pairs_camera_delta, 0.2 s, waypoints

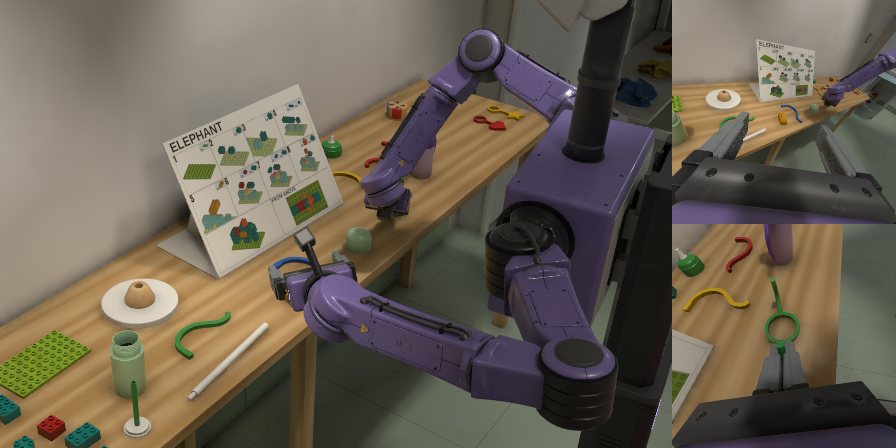R 129 -34 2133, 16 22 96, 97 16 -19, 7. L -48 71 1476, -24 -22 95, 96 -21 20, 94. Base. Camera 1120, 4 -85 -52

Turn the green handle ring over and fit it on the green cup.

R: position x=+2 y=-34 z=-24 rotation rx=-3.1 ry=+2.4 rz=+2.5 grip=-7 | L: position x=+9 y=-13 z=+47 rotation rx=+1.8 ry=+8.2 rz=-6.5 | base forward=+0 left=+0 turn_left=+0.0
